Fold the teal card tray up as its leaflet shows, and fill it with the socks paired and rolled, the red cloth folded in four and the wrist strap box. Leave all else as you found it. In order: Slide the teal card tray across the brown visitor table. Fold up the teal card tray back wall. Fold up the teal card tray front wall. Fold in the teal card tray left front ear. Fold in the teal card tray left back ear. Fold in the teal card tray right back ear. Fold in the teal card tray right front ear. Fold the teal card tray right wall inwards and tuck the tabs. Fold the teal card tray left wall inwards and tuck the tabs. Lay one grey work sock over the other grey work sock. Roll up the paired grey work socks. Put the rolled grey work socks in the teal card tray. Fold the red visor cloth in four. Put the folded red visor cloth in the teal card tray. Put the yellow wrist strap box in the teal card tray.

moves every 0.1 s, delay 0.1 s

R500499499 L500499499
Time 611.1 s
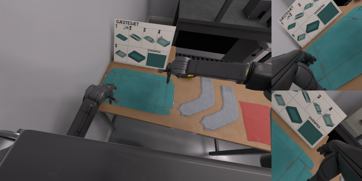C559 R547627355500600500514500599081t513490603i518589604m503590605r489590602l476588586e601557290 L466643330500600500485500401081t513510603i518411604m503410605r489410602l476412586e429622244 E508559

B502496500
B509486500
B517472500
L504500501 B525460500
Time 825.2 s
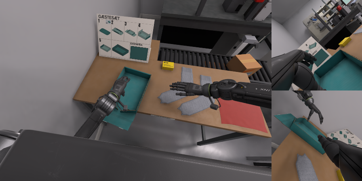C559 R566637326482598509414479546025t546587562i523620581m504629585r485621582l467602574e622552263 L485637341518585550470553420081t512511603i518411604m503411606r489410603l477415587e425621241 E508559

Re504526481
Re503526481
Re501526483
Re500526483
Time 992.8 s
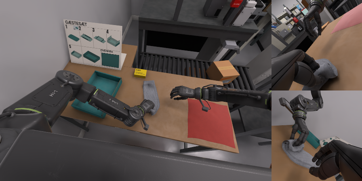C559 R556646328455589513415453525012t512527604i518551605m503551605r489552602l477554591e614563274 L521659316517597518434525429009t514473606i518451606m503453606r489457603l477457592e434588310 E508559

L496491496483496510500
L495490495482494508500t499494499
L494490495482493508500e506480511
L494490495483492507500e506481510
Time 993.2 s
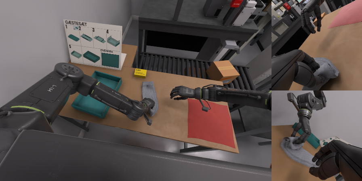C559 R556646328455589513415453525012t512527604i518551605m503551605r489552602l477554591e614563274 L520657314508600503436508424009t514473605i518451606m503453606r489458603l477457592e436582314 E508559

L494491494483492507500
L493492493482492507500
L493492491482493506500
L492493489482493506500
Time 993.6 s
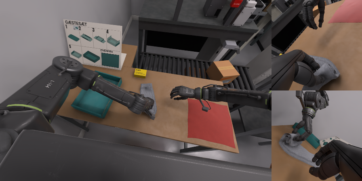C559 R556646328455589513415453525012t512527604i518551605m503551605r489552602l477554591e614562274 L518654312500599483443486419009t513473606i518451606m503453605r489458603l477457592e437577317 E508559

L492494488482493505500
L492495487482493505500
L492496487482492505500e501492503
L493496488484493505500
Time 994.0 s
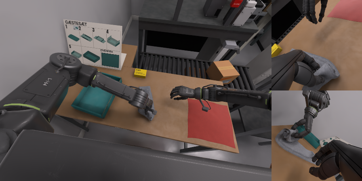C559 R556646328455589513415453525012t512527604i518551605m503551605r489552602l477554591e614562274 L516653308497594465451468419009t513473606i518451606m503453605r489458603l477457592e437574318 E508559

L494497490486494504500
L496498492490496503500
hold
hold
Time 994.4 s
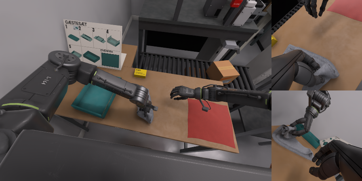C559 R556646328455589513415453525012t512527604i518551605m503551605r489552602l477554591e614562274 L514652305496588453457456421008t513473606i518451606m503453605r489458603l477457592e437572318 E508559

hold
L499499499
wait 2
L499500499499500501500
L499500500497499502500
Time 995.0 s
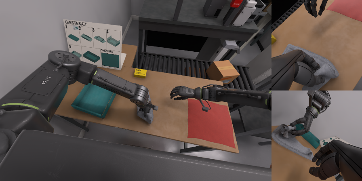C559 R556646328455589513415453525012t512527604i518551605m503551605r489552602l477554591e614562274 L514651305495587451458454422008t513473606i518451606m503453605r489458603l477457592e437572318 E508559

L499501501493499504500
L500501502489498505500
L500502502486497507500
L501502502485497508500
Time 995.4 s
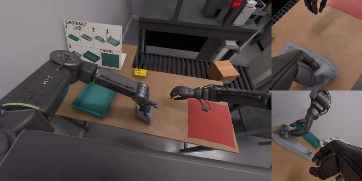C559 R556646328455589513415453525012t512527604i518551605m503551605r489552602l477554591e614562274 L514652305493583444461446425008t513473606i518451606m503453605r489458603l477457592e438572319 E508559

L501502502485497508500
L501502502485497508500
L501502502484496508500
L500503502484496508500
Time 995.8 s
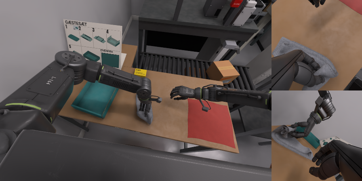C559 R556646328455589513415453525012t512527604i518551605m503551605r489552602l477554591e614562274 L515652305488572432469432434008t513473606i518451606m503453605r489458603l477457592e442573319 E508559

L500503503485495508500
L500504504485494507500
L500505505486492507500
L500506507487491507500
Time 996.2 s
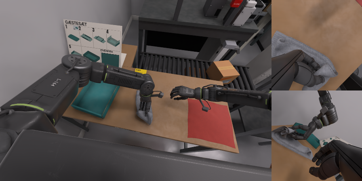C559 R556646328455589513415454525012t512527604i518551605m503551605r489552602l477554591e614562274 L515653306487559420478420445008t513473606i518452606m503453605r489458603l477457592e446576318 E508559

L499507508489490507500
L499507508490490506500
L499507508492490505500
L499507507494491504500
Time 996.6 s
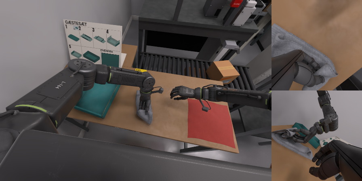C559 R556646328455589513415453525012t512527604i518551605m503551605r489552602l477554591e614562274 L515655308492547412489412453008t513473606i518452606m503453605r489458603l477457592e450579316 E508559

L498506507496492503500e508505498
L498505508497493503500e508501499
L498505508498494502500e507502499
L498504508498494502500
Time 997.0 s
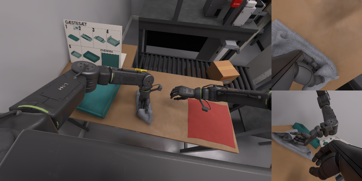C559 R556646328455589513415453525012t512527604i518551605m503551605r489552602l477554591e614562274 L515657310497543410496410457008t513473606i518452606m503453605r489458603l477457592e452581315 E508559

L499504506499495502500
L499503505499496502500
L499502503499497501500
hold
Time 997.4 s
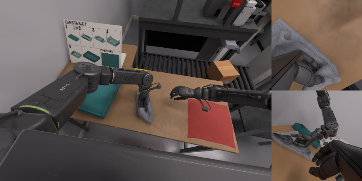C559 R556646328455589513415453525012t512527604i518551605m503551605r489552602l477554591e614562274 L515658313501541409500409459008t513473606i518452606m503453605r489458603l477457592e454581315 E508559

hold
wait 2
L498500499
L497500500
L495500500500499500500
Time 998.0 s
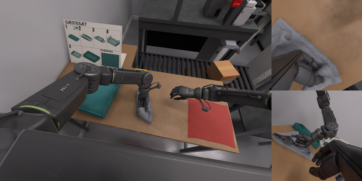C559 R556646328455589513415453525012t512527604i518551605m503551605r489552602l477554591e614562274 L515658313502541409501409459008t513473606i518452606m503453605r489458603l477457592e454582315 E508559

L494499500500498500500
L494499500
L494499500500498500500
L495499499500498500500
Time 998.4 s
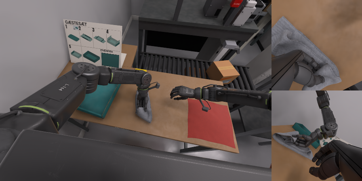C559 R556646328455589513415453525012t512527604i518551605m503551605r489552602l477554591e614562274 L514658314504541409502409459008t513473606i518452606m503453605r489458603l477457592e452582315 E508559

L496499499
hold
hold
hold
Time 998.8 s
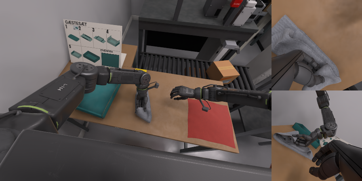C559 R556646328455589513415453525012t512527604i518551605m503551605r489552602l477554591e614562274 L513658314505541409502409460008t513473606i518452606m503453605r489458603l477457592e451582315 E508559

L498499500502500500500
L498498500504500500500t500498499i500499500m500499500r500497500l499496500
L498498501506500500500t500502499i500495500m500493500r500493500l499492500
L499497501506500500500t500506499i500492500m500490500r500483501l498486500
L499497501507500500500i499492500m500491500r500487500l500487500
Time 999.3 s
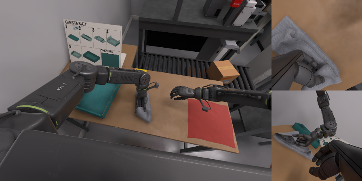C559 R556646328455589513415453525012t512527604i518551605m503551605r489552602l477554591e614562274 L513658314505543410503410457010t513474605i518450606m503451606r489455603l477454592e450581315 E508559

L499497501507500500500t500505499r501492499
L499497501507500500500t500502500m500497500r501497499l501495500
L499498501506500500500m500498500
L499498501r500499500l500499500
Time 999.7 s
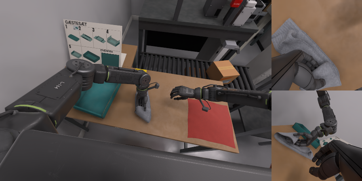C559 R556646328455589513415453525012t512527604i518551605m503551605r489552602l477554591e614562274 L513658315505550413503413450024t513479604i517442606m503443605r490443602l477441592e448579316 E508559

L499499500503500500500i500501500
Lm500501500
Lm500501500
hold
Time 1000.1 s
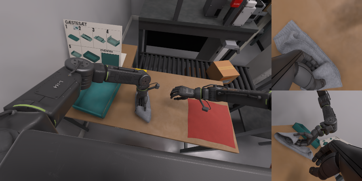C559 R556646328455589513415453525012t512527604i518551605m503551605r489552602l477554591e614562274 L513657315505553415503415447025t513480605i517442606m503442605r490442602l477440592e448578317 E508559

hold
L499499501502500500500
L499499503504500500500
L499499507507500501500
L498499509510500501500
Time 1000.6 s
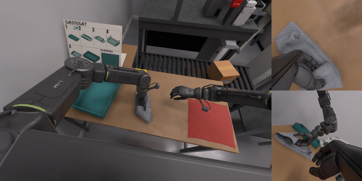C559 R556646328455589513415453525012t512527604i518551605m503551605r489552602l477554591e614562274 L513657316505554416503416446024t513479605i517443606m503443605r490442602l477440592e448578317 E508559

L498499511512500501500
L498498512513500500500
L498497512515500500500e499486505
L498495511516500501500
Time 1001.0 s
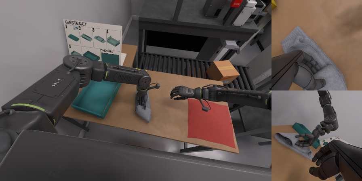C559 R556646328455589513415453525012t512527604i518551605m503551605r489552602l477554591e614562274 L513658319504563423504422437024t513479605i517443606m503443605r490442602l477440592e447575318 E508559

L499491509518500501500
L499488507519500501500
L499485504520500501500
L499485501520500500500
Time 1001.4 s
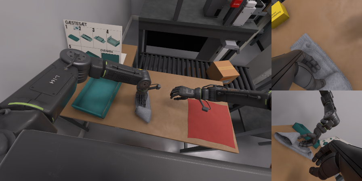C559 R556646328455588513415453525012t512527604i518551605m503551605r489552602l477554591e614563274 L512656323503576435504435424024t513479605i517443606m503443605r490442602l477440592e446570319 E508559

L499484497520501500500
L499486493520502500500
L500486490520503501500
L500488488520504501500
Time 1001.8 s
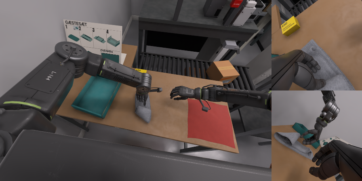C559 R556646328455588513415453525012t512527604i518551605m503551605r489552602l477554591e614563274 L512652324503588452504452412024t513479605i517443606m503443605r490442602l477440592e445565321 E508559

L500488487520504500500e509492502
L500489486519505500500
L500488486519505500500
L500488486519505500500
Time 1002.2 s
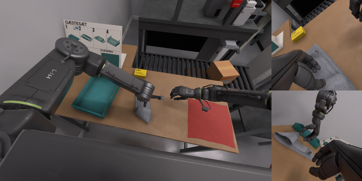C559 R556646328455588513415453525012t512527604i518551605m503551605r489552602l477554591e614563274 L512649321500596472501472404024t513479605i517443606m503443605r490442602l477440592e447563322 E508559

L500490487516504500500
L500492490513503499500
L500495493
hold
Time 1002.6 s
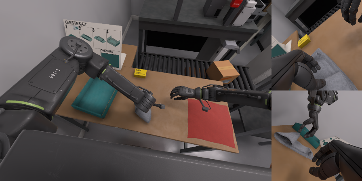C559 R556646328455589513415453525012t512527604i518551605m503551605r489552602l477554591e614563274 L513646318499599489496489401024t513479605i517443606m503443605r490442602l477440592e450562322 E508559

L499499498502500500500
hold
hold
hold
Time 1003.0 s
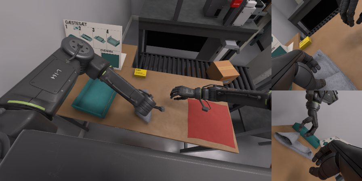C559 R556646328455589513415453525012t512527604i518551605m503551605r489552602l477554591e614563274 L513645317500600493495493400024t513479605i517443606m503443605r490442602l477440592e451563322 E508559

hold
hold
Le496506499
hold
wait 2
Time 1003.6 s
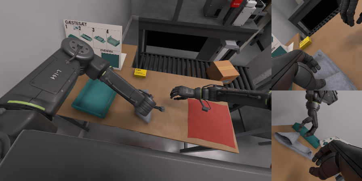C559 R556646328455589513415453525012t512527604i518551605m503551605r489552602l477554591e614562274 L513645317500600493496493400024t513479605i517443606m503443605r490442602l477440592e450563321 E508559

hold
L499500498500503500500t500502500i501497500m500497500r500497500l500497500
L499501498500507500500t500507500i501493500m500493500r500493500l500493500
L499502497500513500500m500493500
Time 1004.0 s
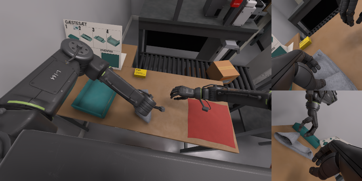C559 R556646328455589513415453525012t512527604i518551605m503551605r489552602l477554591e614562274 L513645317500600493494493400026t513480605i518441606m503441605r490440602l477439592e450564321 E508559

L498502497500518500500
L498503496500521500500
L498503496500522500500
L499504495501522500500e492491502
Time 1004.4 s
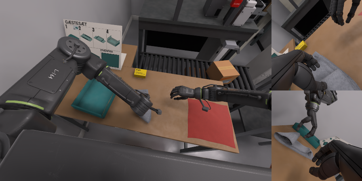C559 R556646328455589513415453525012t512527604i518551605m503551605r489552602l477554591e614562274 L513646316498600493477493403038t513486605i518436606m503435605r490435602l477433592e448563322 E508559

L498505494502522499500e494493501
L497507492505519498500
L496509489509515496500
L494512485513508494500
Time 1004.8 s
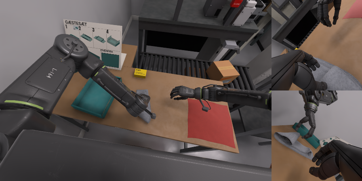C559 R556646328455588513415453525012t512527604i518551605m503551605r489552602l477554591e614562274 L512648315498600497456496410038t513486605i518436606m503435605r490435602l477433592e446561322 E508559

L494514482516502491500e492537490
L495515480516499490500e485552483
L496516481515497490500e463575466
L495516486513497492500e459571462
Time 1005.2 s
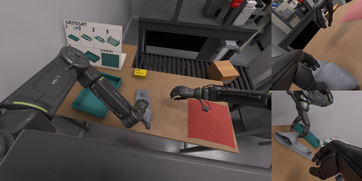C559 R556646328455588513415453525012t512527604i518551605m503551605r489552602l477554591e614562274 L511652311506599512453513413038t513486605i518436606m503435605r490435602l477433592e444570320 E508559

L493516491509497495500e465558464
R499499499 L493515496506497497500e478536474
L496515498e487524481
L498514499e492517486
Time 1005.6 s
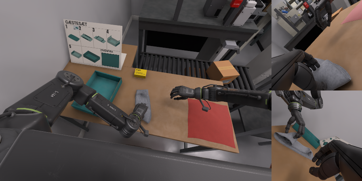C559 R556646328455589513415454525012t512527604i518551605m503551605r489552602l477554591e614562274 L511657308511597521456523413038t513486605i518436606m503435605r490435602l477433592e434588310 E508559

L499514499501500500500e494514488
L499511499e494512489
L499508499e495510491
L499505499e496507493
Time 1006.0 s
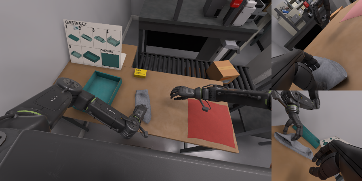C559 R556646328455589513415453525012t512527604i518551605m503551605r489552602l477554591e614563274 L510661308511597522456524413038t513486605i518436606m503435605r490435602l477433592e431593306 E508559

hold
hold
Li499500500
Li499500499
Lt500501500
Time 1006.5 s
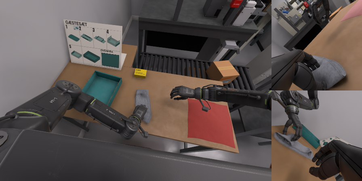C559 R556646328455589513415453525012t512527604i518551605m503551605r489552602l477554591e614563275 L511661308511597522456524413038t513486605i517436605m503435605r490435602l477433592e430595304 E508559

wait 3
Lt500501500
Lm500501500
L499502500501500499500t500496500i500504501m500505500r500505500l500504500
L499503501502500499500e498505496
L500503502504500498500t500496500i501504500m500505500r500505500l500504500e496508493
L500503503505500497500t500496500i501506500m500506500r500505500l500504500
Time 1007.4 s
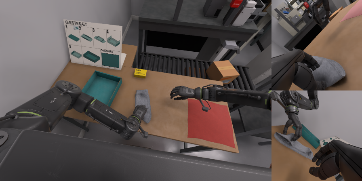C559 R556646328455589513415453525012t512527604i518551605m503551605r489552602l477554591e614563275 L511662308511597523456526414032t513483604i517438606m503438606r490438602l477437592e430595304 E508559

L500503503506500497500i500506500r500505500l500504500e495510489
L501503503506500497500m500506500r500506500l500504500
L501503503506500497500t500497500i500507499m500506499r500506500l500505500e495511487
L501503503507500497500t500497500i500507499m500506499r500506500l500505500
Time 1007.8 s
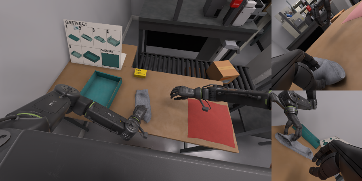C559 R556646328455589513415453525012t512527604i518551605m503551605r489552602l477554591e614563275 L511662309514595528457531415025t513481604i517442606m503443606r490443603l477441592e429598302 E508559

L500503503507500496500t500496500i500507499m500506499r500506499l500505500e495512486
L500502503508500496500m500506500r500506499l500505500
L500502503508500496500t499496500i500505500m500505500l500505500e495512485
L500502504508499496500t499496500i500505500
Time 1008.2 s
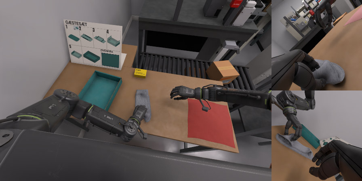C559 R556646328455589513415453525012t512527604i518551605m503551605r489552602l477554591e614563275 L512661311518592535458539418018t513479604i518447605m503449606r489449602l477447592e427601298 E508559

L500503503508499496500t499495500m500503499e496512485
L500503502508500496500t499497500
L500503501507500496500t500485496i499510497m500506498r500507500l500506500e497510487
Lt502470488i499519493m501510496
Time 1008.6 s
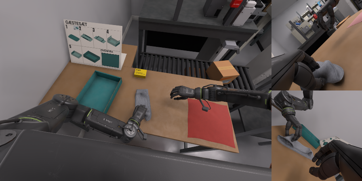C559 R556646328455589513415453525012t512527604i518551605m503551605r489552602l477554591e614563275 L512661312521588542460547421015t514477605i518449606m503450606r489450602l477450592e426604294 E508559

Lt505460478i499525488m501514494r500507500
Ll500503499
L499502500501500500500t504465481m501513494r502508496l500503500
Lt503469484i499523490r502508496
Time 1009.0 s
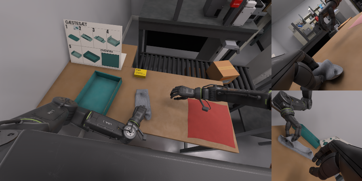C559 R556646328455589513415453525012t512527604i518551605m503551605r489552602l477554591e614563275 L512662312522587545461550423008t514471603i517450606m503452606r489454604l477456592e426605292 E508559

Lt502472487i500521491m501512495r501507497l500503500
Lt501477490i499519493m500510496r500504498
Lt500480493i500517494m500509497
L499501500498500501500t500485495i502514496m500507497r501503499l501501500
